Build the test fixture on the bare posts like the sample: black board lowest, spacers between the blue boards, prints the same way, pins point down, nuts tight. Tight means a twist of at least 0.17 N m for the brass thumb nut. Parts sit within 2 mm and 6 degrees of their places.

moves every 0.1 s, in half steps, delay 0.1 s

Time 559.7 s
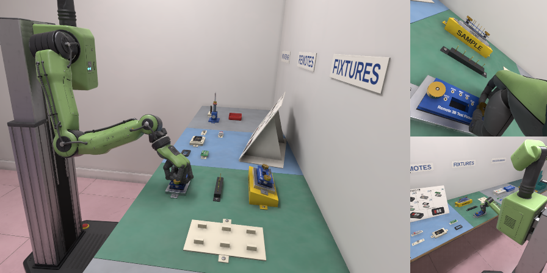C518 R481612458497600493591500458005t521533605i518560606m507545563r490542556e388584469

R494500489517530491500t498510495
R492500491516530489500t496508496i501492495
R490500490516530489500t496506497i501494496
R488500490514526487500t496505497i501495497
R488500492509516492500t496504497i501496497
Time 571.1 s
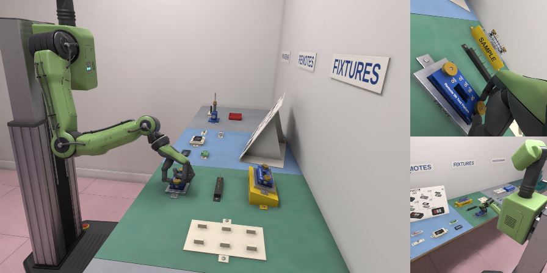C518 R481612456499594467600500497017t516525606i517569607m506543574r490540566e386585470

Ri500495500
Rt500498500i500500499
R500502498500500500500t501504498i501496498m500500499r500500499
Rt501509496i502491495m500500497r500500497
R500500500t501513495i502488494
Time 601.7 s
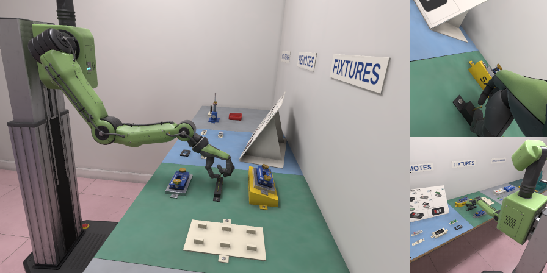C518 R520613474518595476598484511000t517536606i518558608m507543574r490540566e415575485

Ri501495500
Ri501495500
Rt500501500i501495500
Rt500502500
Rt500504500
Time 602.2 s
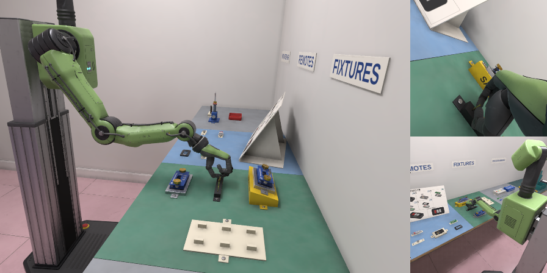C518 R520613474518595476598484511000t517538606i520551608m507543574r490540566e415575485

Rt500504500
Rt500500499i500499499
Ri500498498m500500499r500500499
R500500502t500500499i500498499m500500498
Rr500500498
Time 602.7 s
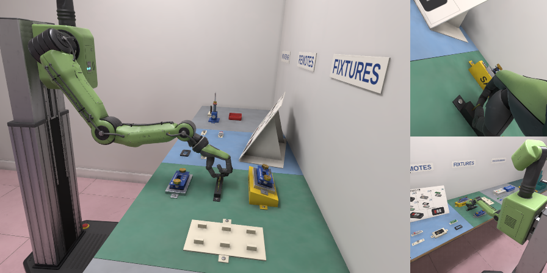C518 R520613474518595476598484511000t517539606i519550607m507543574r490540565e415575485

Rt501500500i500501500r500500499
R500500500t500498500i499505500r500500501
Rt501494501i499510500m499500501r500500502
Rt500493502i498510501m499500502
Rt500495500
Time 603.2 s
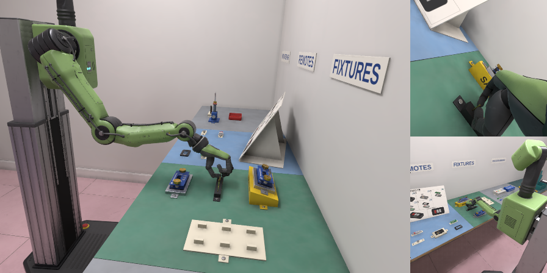C518 R520614474518595476598484511000t518536607i519557607m506543573r490540565e415575485

Ri500503500m500500501
Ri500501500
R500500498
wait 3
R499500504
R499500506
R499500508500498502500
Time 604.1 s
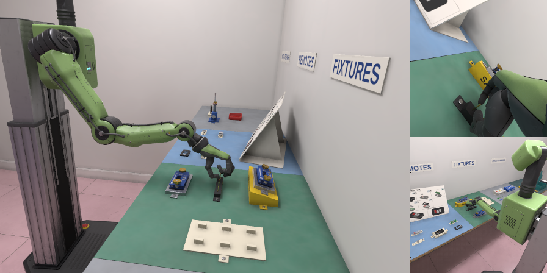C518 R520614474518595476598484511004t517533606i518561608m506543574r490540566e414575485

R499498508
hold
hold
hold
Rt500505500i500495500
hold
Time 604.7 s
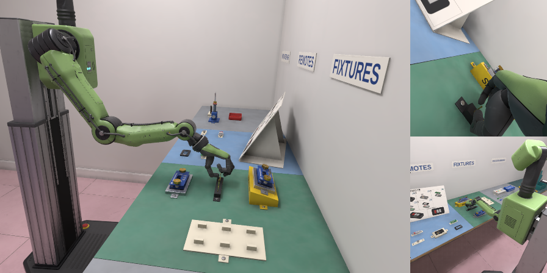C518 R520613475518595476598485512004t517533606i518561608m506543574r490540566e415575486

R500500502i500495500
Ri501495500
Ri501495500
Rt500501500i501495499
Rt500502500
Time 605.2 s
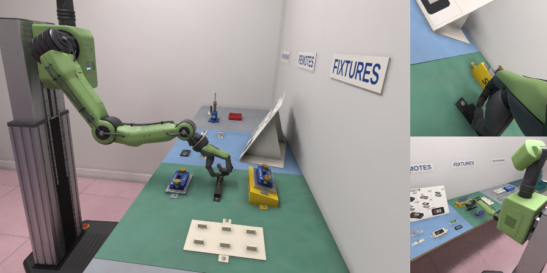C518 R520613475518596476598485512000t517538606i519553608m506543574r490540566e415575486

Rt500500499i500499499
Rm500500499r500500499
Rm500500498r500500498
Rt501501500i500499500
Rm500500498
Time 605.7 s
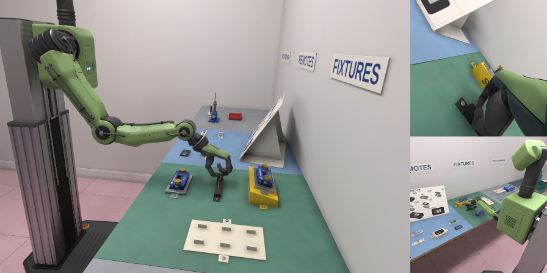C518 R520613475518596476598485512000t517537606i519552608m506543573r490540564e415575486

hold
Rt500501500
hold
R500500498r500500499
R499500496
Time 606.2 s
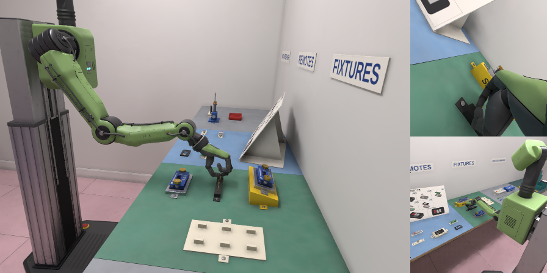C518 R520613475518595476598485512000t518538606i519552608m506543571r490540564e415575486

R501500494i500499499
R501500494
R501498496
R500494498500500498500
R500494498
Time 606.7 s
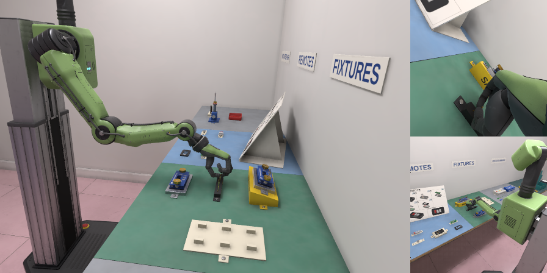C518 R520613474518595476598484512000t518538606i519552608m506543571r490540563e415575485

R500498498500500500500i500499500
hold
hold
R500498502
R501496504
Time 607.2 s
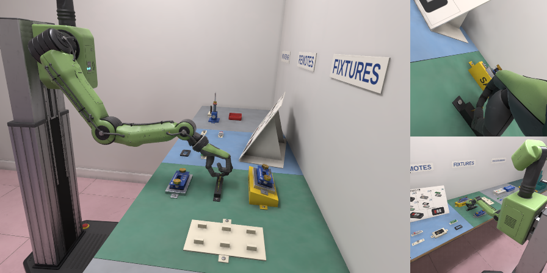C518 R520613474518595476598485512000t518538606i519552608m506543571r490540563e415575485

hold
hold
hold
R496484501496496501500
R487468498492492501500
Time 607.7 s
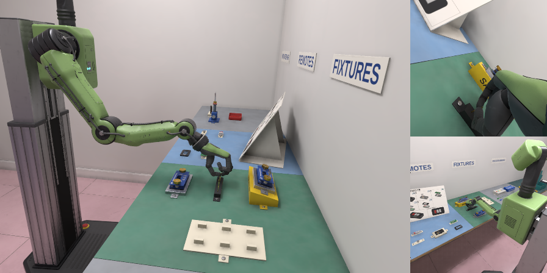C518 R520611474518595475598485513000t518538606i519552608m506543571r490540563e415575485

R460466491494498499500
R432476482498506500500
R412480475500510500500
R412478473500512500500
R419482476500510500500
